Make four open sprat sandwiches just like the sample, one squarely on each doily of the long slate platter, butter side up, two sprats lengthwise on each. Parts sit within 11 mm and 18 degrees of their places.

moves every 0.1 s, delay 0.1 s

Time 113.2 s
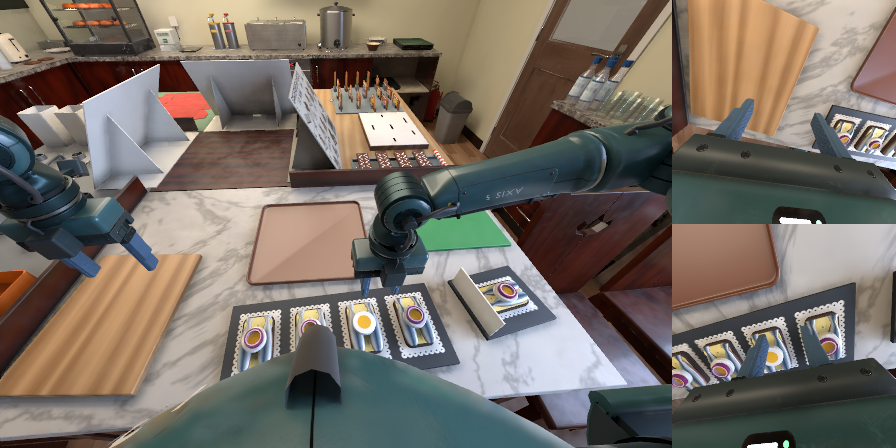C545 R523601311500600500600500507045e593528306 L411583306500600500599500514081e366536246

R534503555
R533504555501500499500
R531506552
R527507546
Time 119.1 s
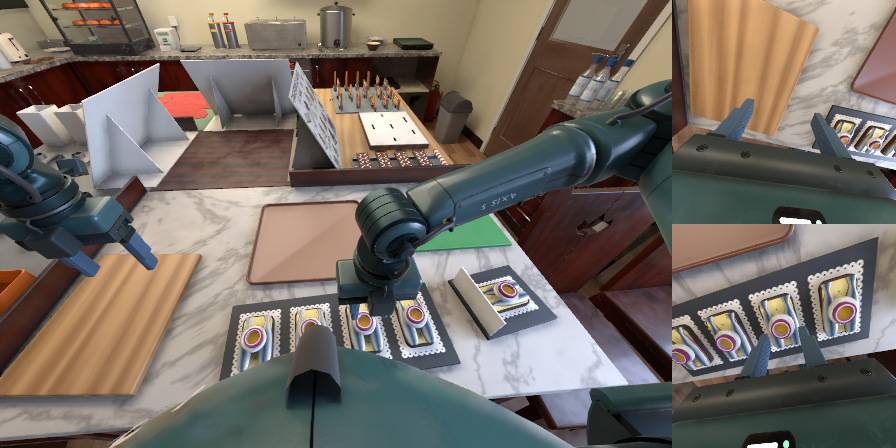C545 R515597296500600500600500507040e585525309 L411582306500600500599500514081e366536246

R541466516
R549469518500500499500
R551475519
R553485520
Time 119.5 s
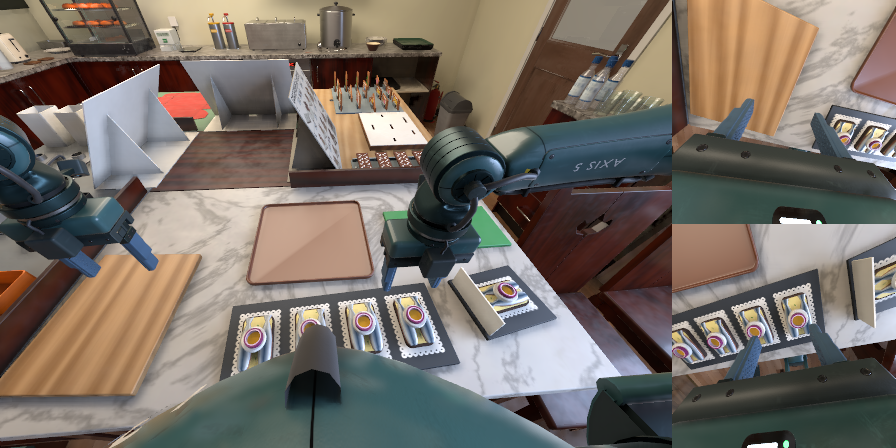C545 R533583302500600500600500507072e604520297 L411582306500600500599500514081e366535246

R554495520
R555500521
R554501521
R549501518
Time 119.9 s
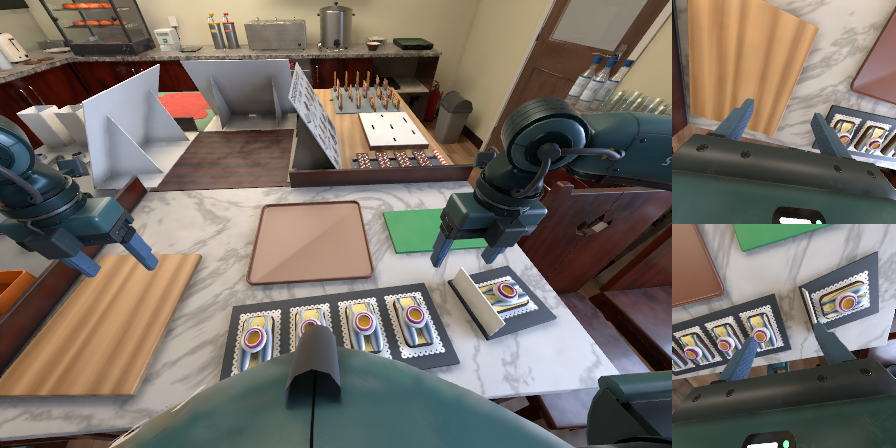C545 R556581311499600500600501507080e621525279 L411582306500600500599500514081e366535246

R544501516
R534501513
R525500509
R514500506501500499500
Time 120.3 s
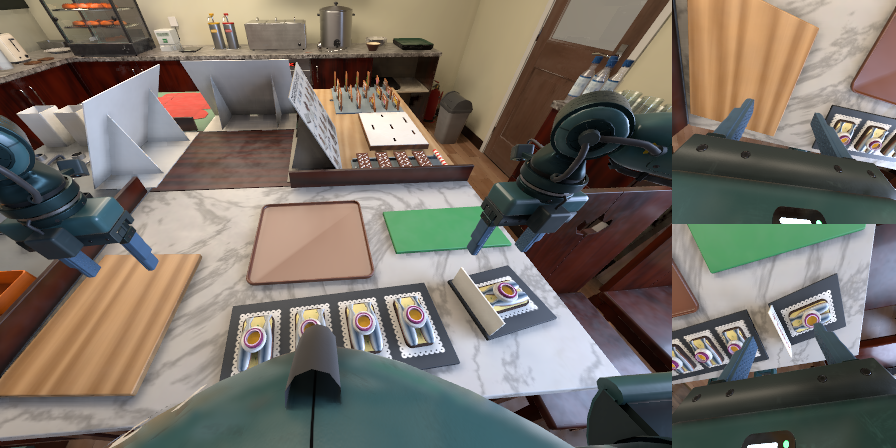C545 R574581317499600499600501507080e628531266 L411582306500600500599500514081e366535246

R507500503
hold
R501500501
hold
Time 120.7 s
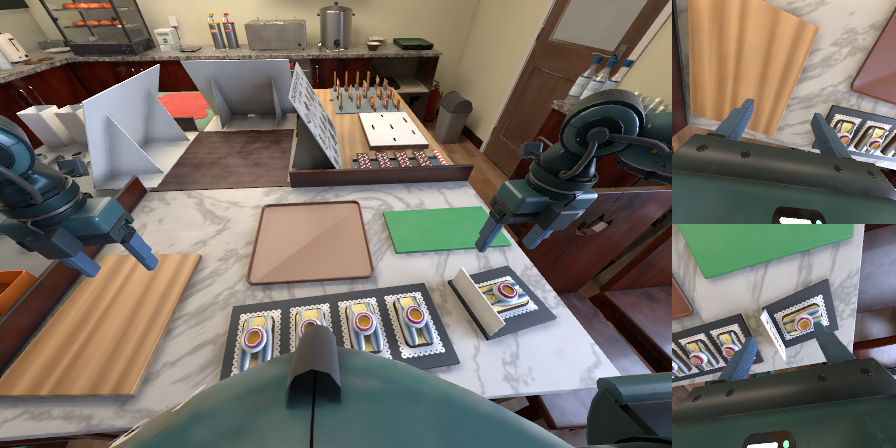C545 R576581318500600500600500507080e629531265 L411582306500600500599500514081e366535246

hold
hold
hold
hold
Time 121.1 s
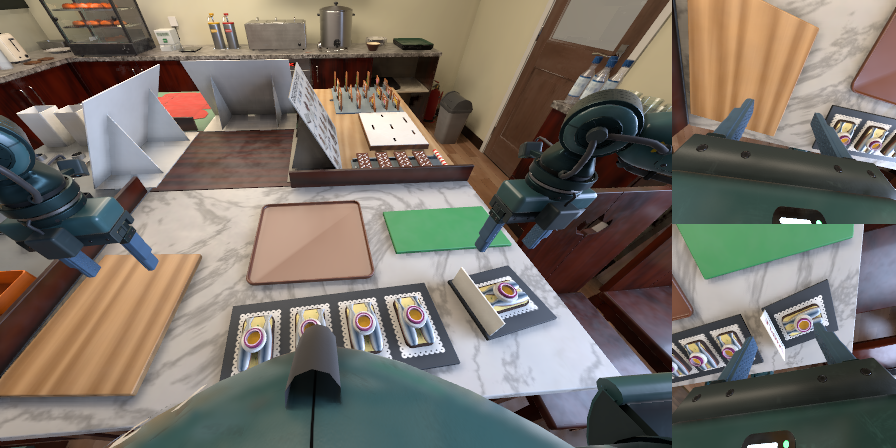C545 R576581318500600500600500507080e629531265 L411582306500600500599500514081e366535246

hold
hold
hold
hold
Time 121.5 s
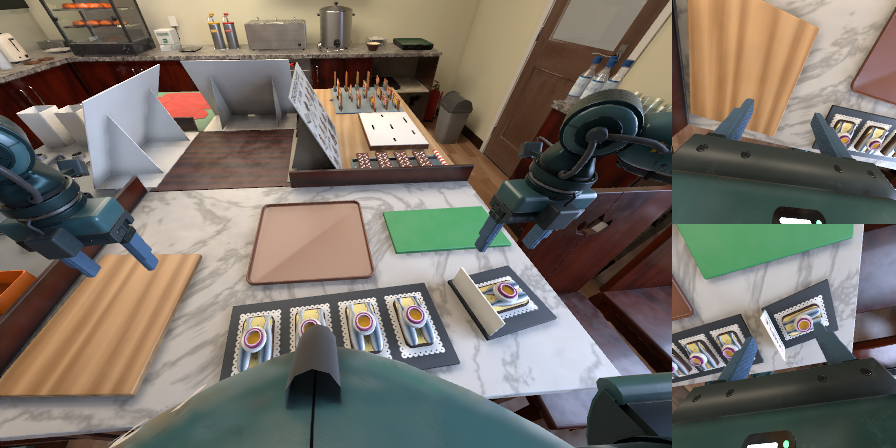C545 R576581318500600500600500507080e629531265 L411582306500600500599500514081e366535246

done
